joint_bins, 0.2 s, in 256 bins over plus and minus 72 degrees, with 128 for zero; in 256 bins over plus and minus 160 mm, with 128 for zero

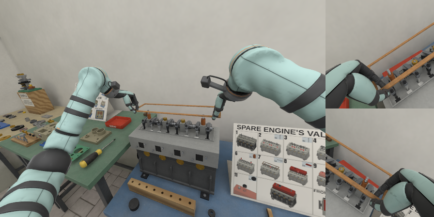R joints 108 29 -45 75 94 -108 103, 632 52 1066, -1 31 -95, 100 1 0, 0, tips 13 31 103, 13 48 104, 5 38 53. L joints 75 66 -4 77 111 -119 62, 629 377 1060, 0 -31 -95, -100 -1 1, 0, tips 15 -32 104, 14 -49 104, 5 -38 53. Torso joints 135. Base. Head 25 9. Camera 233 41 1275, 82 41 -40, 40 -91 -11

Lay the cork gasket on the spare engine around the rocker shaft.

128 126 128 126 126 129 127 0 128 128 128 128 128 128 128 128 128 128 127 129 125 127 128 125 0 128 128 128 128 128 128 128 128 128 128 128 128 128 128 128
